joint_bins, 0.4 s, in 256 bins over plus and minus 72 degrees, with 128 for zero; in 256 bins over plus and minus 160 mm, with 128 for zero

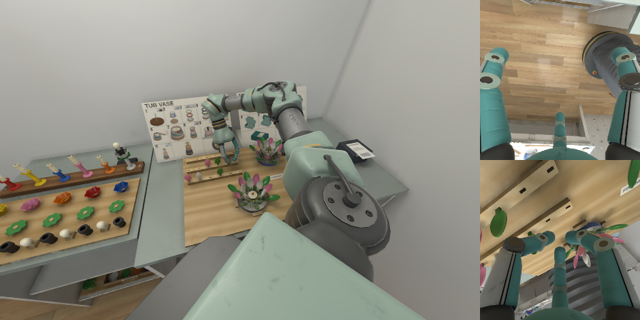R joints 94 55 -114 72 -107 116 -21, 437 -437 105, -43 12 -89, -90 5 44, 18, tips 0 -17 147, 15 9 146, -15 8 146. L joints 115 44 -100 74 -120 127 -105, 554 333 340, 0 0 -100, 0 -100 0, 142, tips 0 82 147, 71 -41 147, -71 -41 147. Torso joints 375. Base. Head -51 45. Camera 78 -64 613, 45 -55 -70, -77 -63 0

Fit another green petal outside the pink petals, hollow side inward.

135 123 123 140 117 115 81 32 128 128 128 128 128 128 128 128 128 128 128 128 128 128 128 128 255 128 128 128 128 128 128 128 128 128 128 128 128 128 128 128
